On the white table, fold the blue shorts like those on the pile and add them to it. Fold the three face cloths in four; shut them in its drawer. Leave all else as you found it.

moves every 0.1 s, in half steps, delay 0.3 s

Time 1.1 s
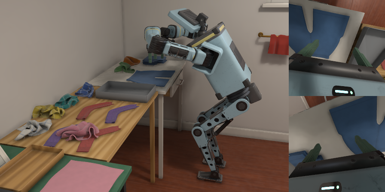C521 R539643869500600500467500406110e604597909 L513627778500600501467501406110e519584701

hold
R493492504501500504500
R483482512503500510500
R474472517504500513500
R467466521506500517500
R462460525506500519500
R459456528507502521500
R456456527509500522500
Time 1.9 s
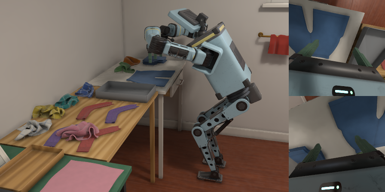C521 R534638872491600503467500406110e605596909 L513627778500600501467501406110e519584701

R458456526509500522500
R458456526507500521500
R462458525507500521500e501486497
R466464524506500519500e501486497
R473470519505500515500e501486497
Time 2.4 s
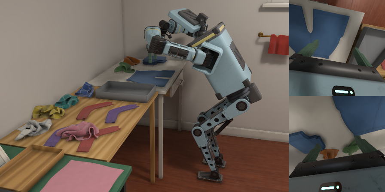C521 R522626880471595510466500406110e604593909 L513627778500600501467501406110e519584701

R481478513503500510500e497492497
hold
hold
hold
hold
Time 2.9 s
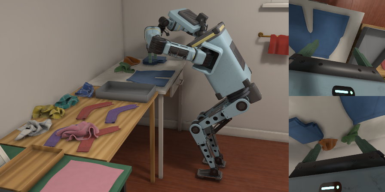C521 R516619884461591514467500406110e605590908 L513627778500600501467501406110e519584701

hold
B505503496
B516509485
B529516473
B537520466
B536520467
B526515476
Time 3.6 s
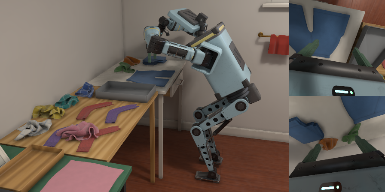C521 R516618887461591515464500407110e603590908 L509627781499600501464501407110e509584704

B512506489
hold
hold
hold
hold
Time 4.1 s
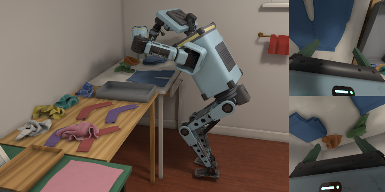C521 R509619895463591518456500410110e600590908 L494628789500600501456501410110e491584712

hold
hold
hold
R513514487499498496496 L496510520501498502496
R528528476498498492490 L493522542501498504490
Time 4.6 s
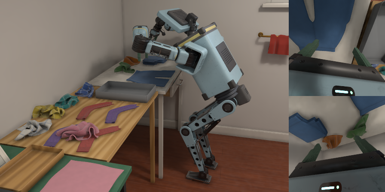C521 R510619895463591518456500410110e601590908 L495627789500600501456501410110e492584712

R537536471497496490500 L491530556502496506500
R542538467494496489494 L488532561502496508494
R545542462494496489500 L488534565502496508500
R548546459496496487494 L487536569502494508493
R550550459496494487500e516510505 L486538574503494510500e506508565
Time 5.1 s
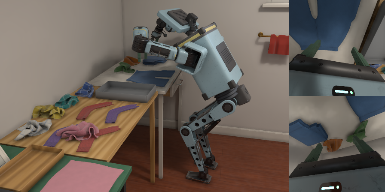C521 R516625890467593516458501409094e604593910 L493632799497600502458500409094e491586722

R552552458493494485493 L486538578505496509493e510512570
R555550457493494485500 L486540578505496509500e512518570
R555550455495494485493 L486540578503494510494e517520570
R553550455496494487500 L486538578503494510500e522520573
R553552455493496485494e505510503 L486540578505494509493e525524572
